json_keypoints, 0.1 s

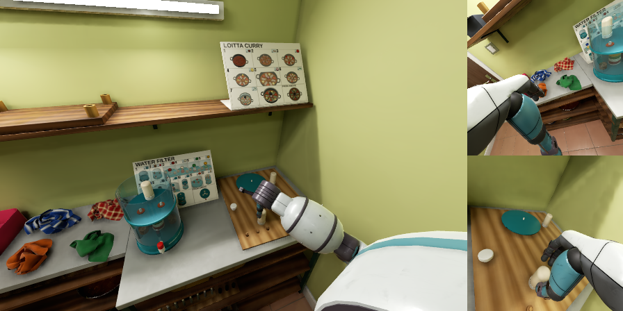R 525 -485 101, 10 5 -99, 42 -91 0, 51, tips 21 22 153, 34 93 154, 9 93 154. L 550 371 286, 0 0 -100, -100 0 0, 119, tips 21 13 152, 30 -130 154, 6 -130 154. Base. Head -33 31. Camera 118 -50 762, 72 -47 -52, -55 -84 0
{"right": {"points": [513.5, -491.1, 219.8, 510.3, -453.4, 100.6, 540.2, -517.5, 100.5], "thumb": [20.6, 22.1, 152.8], "index": [33.9, 93.4, 154.3], "middle": [9.4, 93.0, 154.3]}, "left": {"points": [550.3, 371.4, 406.3, 480.6, 371.3, 286.4, 619.6, 371.4, 286.2], "thumb": [21.4, 13.5, 151.9], "index": [29.9, -129.6, 153.6], "middle": [5.7, -130.1, 154.5]}, "base": [0.0, 0.0, 0.000], "head": [-0.578, 0.542]}

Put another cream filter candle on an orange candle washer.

{"right": {"points": [512.8, -490.1, 207.3, 509.9, -452.5, 88.0, 539.8, -516.6, 88.1], "thumb": [20.6, 22.0, 152.8], "index": [33.7, 94.1, 154.3], "middle": [9.4, 93.5, 154.4]}, "left": {"points": [550.2, 371.7, 406.3, 480.6, 371.6, 286.4, 619.6, 371.8, 286.2]}, "base": [0.0, 0.1, 0.000]}
